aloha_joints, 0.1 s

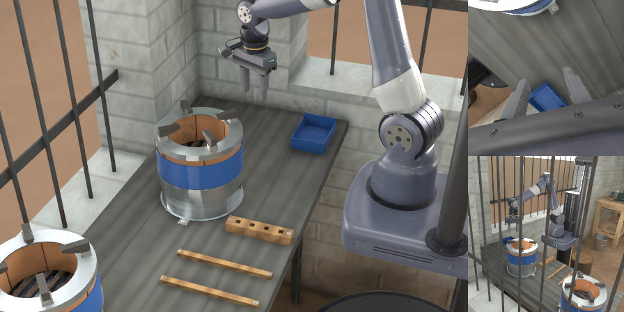R joints 18 28 88 0 65 -85, 472 -134 225, 0 0 -100, 92 -39 0, 50. Torso joints 487. Base. Camera -24 1280 1073, 30 -76 -57, -93 -35 -2
[0.317, 0.481, 1.533, 0.003, 1.128, -1.490, 0.46, 0.487, 0.000, 0.000, 0.000]

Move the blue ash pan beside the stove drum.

[0.450, 0.503, 1.595, -0.006, 1.041, -1.707, 0.46, 0.487, 0.000, 0.000, 0.000]
